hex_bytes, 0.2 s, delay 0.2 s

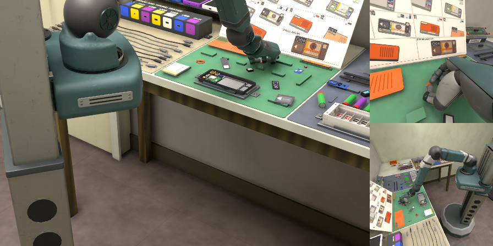R 243 769 1653, -10 82 56, 98 -1 19, 1, tips 18 34 106, 18 57 108, 7 43 68. Base. Camera 767, 0 51 86, 100 0 0

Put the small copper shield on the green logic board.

7FE8068048636D16F0FFF800800800800800800800800800800800800
